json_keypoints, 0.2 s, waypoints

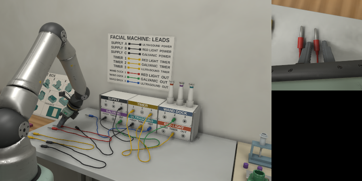R 469 295 19, -21 52 -83, 93 37 0, 24. Base. Camera -280 -630 509, 82 51 -25, 53 -84 4
{"arm": {"points": [494.3, 233.2, 118.7, 448.9, 287.0, 19.0, 490.0, 303.5, 19.1]}, "base": [0.0, 0.0, 0.000]}

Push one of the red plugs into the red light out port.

{"arm": {"points": [494.2, 233.2, 116.8, 448.9, 287.0, 17.0, 489.9, 303.5, 17.1]}}
